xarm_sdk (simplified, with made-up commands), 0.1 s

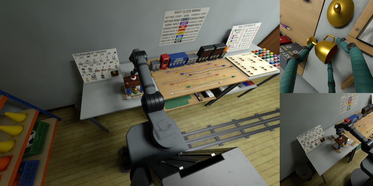R 701 -132 793, 3 -42 -91, -89 40 -21, 95. Base. Head -17 56. Camera 8 148 1564, 53 -16 -83, -29 -96 0
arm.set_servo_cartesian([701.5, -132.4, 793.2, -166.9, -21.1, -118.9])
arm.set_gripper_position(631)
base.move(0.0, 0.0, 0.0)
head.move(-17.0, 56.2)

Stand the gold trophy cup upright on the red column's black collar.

arm.set_servo_cartesian([701.5, -132.4, 793.3, -166.9, -21.0, -118.9])
arm.set_gripper_position(535)
base.move(0.0, 0.1, 0.0)
